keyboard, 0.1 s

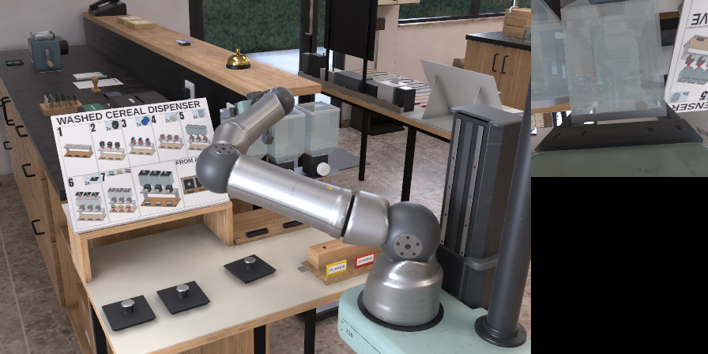R -66 448 1584, -45 36 82, -87 -1 -48, 100. Base. Camera 809, 0 38 93, 100 0 0

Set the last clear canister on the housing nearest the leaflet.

> f5 x10
